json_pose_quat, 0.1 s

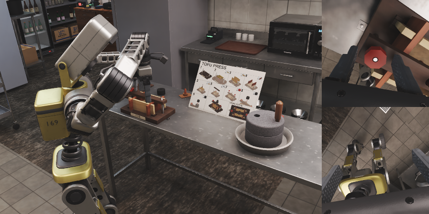R 303 -158 1260, 0 0 -100, 0 -100 0, 110. L 348 555 987, 0 0 -100, 80 -60 0, 54. Base. Camera 103 -1269 1760, 20 87 -45, 96 -26 -6
{"right": {"position": [0.303, -0.158, 1.260], "rotation": [0.000, 1.000, 0.000, 0.000], "gripper": 0.110}, "left": {"position": [0.348, 0.555, 0.987], "rotation": [0.000, 0.894, 0.448, 0.000], "gripper": 0.054}, "base": [0.000, 0.000, 0.000]}

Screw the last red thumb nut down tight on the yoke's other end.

{"left": {"position": [0.348, 0.555, 1.002], "rotation": [0.000, 0.890, 0.456, 0.000]}}
